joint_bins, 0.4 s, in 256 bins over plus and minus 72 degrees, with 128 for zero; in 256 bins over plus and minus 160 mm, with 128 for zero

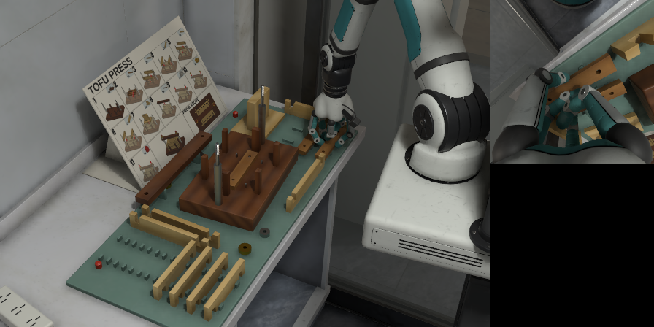R joints 49 41 115 1 23 -43, 364 -347 800, 0 0 -100, 99 -12 0, 26, tips 0 -21 147, -20 7 93, 11 18 147, -12 18 148, 12 4 123. Torso joints 701. Base. Camera 10 1234 1960, 28 -74 -61, -94 -35 0

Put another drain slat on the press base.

128 127 128 128 129 128 18 128 129 127 128 128 128 128 127 128 127 128 128 128 128 128 128 128 128 128
